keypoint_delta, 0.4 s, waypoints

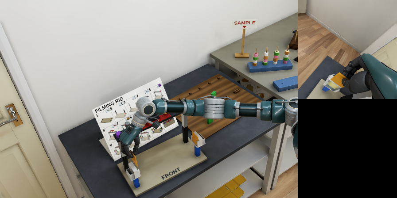R -190 1084 938, -1 99 -10, -82 -6 -56, 0, tips 15 39 124, 24 54 125, 6 53 125, -10 43 56, -22 41 51. Base. Camera 2085, -7 64 77, 99 11 0

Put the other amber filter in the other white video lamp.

R500509500500499500500499500t501510497i499495498m500495497r500500500l501499501
